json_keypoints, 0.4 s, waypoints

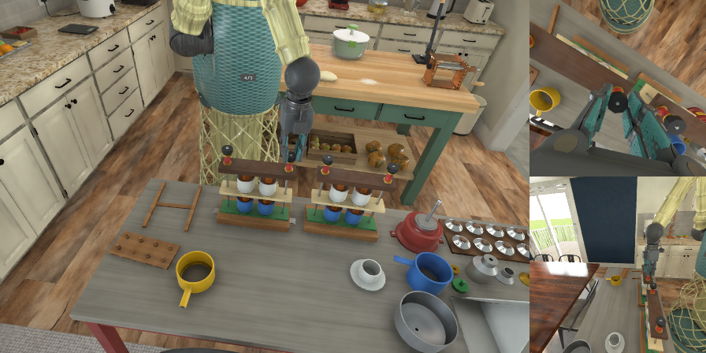R 655 59 1139, 1 1 -100, 6 100 1, 29. Camera 1343 -193 1674, -73 19 -66, 19 98 7
{"arm": {"points": [654.1, 57.5, 1258.8, 653.7, 34.6, 1138.5, 656.4, 83.3, 1139.1]}}

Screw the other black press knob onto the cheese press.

{"arm": {"points": [654.9, 60.2, 1257.5, 639.2, 44.6, 1137.6, 669.9, 74.7, 1137.4]}}
